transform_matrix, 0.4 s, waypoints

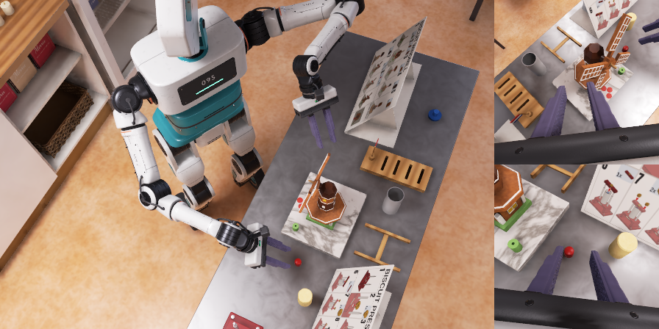R 656 -69 106, 38 51 -77, 80 -61 -1, 46. L 472 218 311, 56 -8 -82, -14 -99 -1, 35. Base. Camera 1076 -358 1725, -42 20 -88, 55 83 -7
right matrix: 0.471 0.796 0.381 0.656 0.611 -0.606 0.509 -0.069 0.636 -0.007 -0.772 0.106; gripper: 0.046
left matrix: 0.814 -0.141 0.564 0.472 -0.120 -0.990 -0.075 0.218 0.569 -0.006 -0.823 0.311; gripper: 0.035
base: 0.000 0.000 0.000

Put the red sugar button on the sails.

right matrix: 0.463 0.822 0.331 0.665 0.666 -0.569 0.483 -0.034 0.585 -0.003 -0.811 0.049
left matrix: 0.816 -0.137 0.562 0.472 -0.114 -0.991 -0.076 0.218 0.567 -0.002 -0.823 0.309
